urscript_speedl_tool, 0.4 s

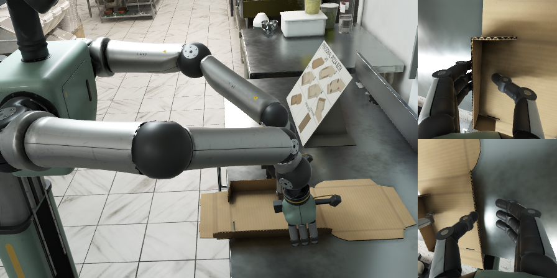R 190 743 796, 18 95 25, -1 25 -97, 32, tips 0 -26 145, 23 23 146, 0 24 146, -23 23 146. L 164 791 1038, 1 97 23, 1 23 -97, 25, tips 0 17 142, 23 -26 147, 0 -26 147, -23 -27 147. Base. Camera 812, -3 50 86, 100 6 0

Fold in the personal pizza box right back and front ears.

speedl(in_tool([0.132, 0.043, 0.079, 0.03, 0.07, 0.01]), a=5) # right
rq_move(190) # right
set_thumb([0.000, 0.000, 0.000]) # right
set_index([0.000, 0.000, 0.000]) # right
set_middle([0.000, 0.000, 0.000]) # right
set_ring([0.000, 0.000, 0.000]) # right
speedl(in_tool([0.001, 0.000, 0.001, 0.00, 0.00, 0.00]), a=5) # left
rq_move(191) # left
set_thumb([0.000, 0.003, 0.000]) # left
set_index([0.000, -0.002, 0.000]) # left
set_middle([0.000, -0.003, -0.002]) # left
set_ring([0.000, -0.003, 0.001]) # left
set_base([0.000, 0.000, 0.000])
